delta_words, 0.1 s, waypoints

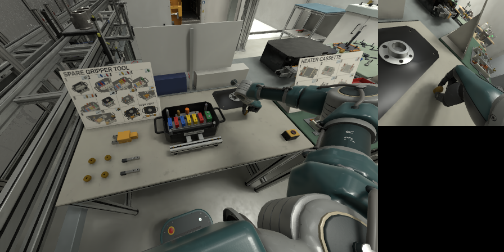R 341 546 531, 0 100 1, 92 0 38, 3, tips 15 34 124, 15 61 125, 6 43 70, -10 40 62, -21 40 56. Base. Head -17 52. Camera 1422, 0 79 61, 100 0 0

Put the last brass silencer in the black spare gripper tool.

R up 60 tipaway 0 close 3t502519494i503483494m500500496r500500496l500501497 B500500501
